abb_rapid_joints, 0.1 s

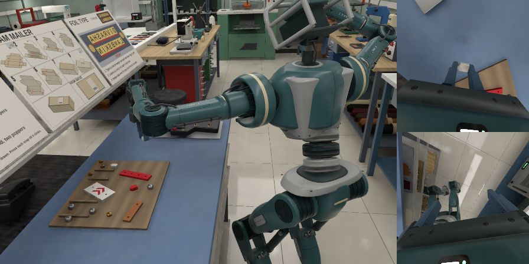R joints 148 66 -107 112 -54 115 -130, 312 -310 321, 0 0 -100, 0 -100 0, 110. L joints 61 86 -57 97 88 -95 -64, 385 501 77, -2 1 -100, -97 -25 1, 25. Torso joints 319. Base. Camera -787 800 646, 82 -38 -43, -44 -90 -5
T_ROB_R: MoveAbsJ [148.4,66.5,-107.0,112.0,-53.6,114.9,-129.6], vmax, fine, tool0;
T_ROB_R: g_MoveTo 110.0;
T_ROB_L: MoveAbsJ [60.6,85.7,-56.9,97.3,88.2,-94.9,-64.5], vmax, fine, tool0;
T_ROB_L: g_MoveTo 24.8;
Set_torso [319.5];
Set_base [0.0,0.0,0.0];

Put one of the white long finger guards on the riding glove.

T_ROB_L: MoveAbsJ [62.7,76.4,-55.7,95.8,84.3,-99.0,-51.3], vmax, fine, tool0;
T_ROB_L: g_MoveTo 15.3;
Set_base [0.0,0.1,0.0];
